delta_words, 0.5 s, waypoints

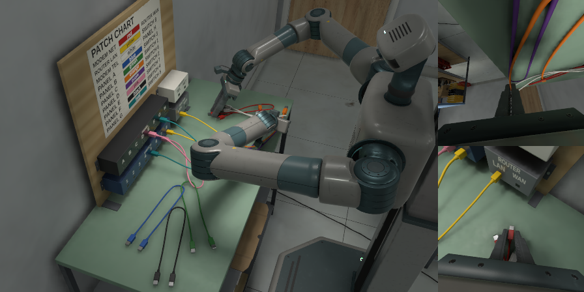R 2 1038 1356, -43 90 -6, -14 0 99, 22. L 269 1015 1276, 39 54 75, -89 0 46, 4. Base. Camera 1054, 1 67 74, 100 -2 0

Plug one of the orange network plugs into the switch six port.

R right 5 tipaway 0 close 22 L right 0 tipaway 0 close 4 B500500500
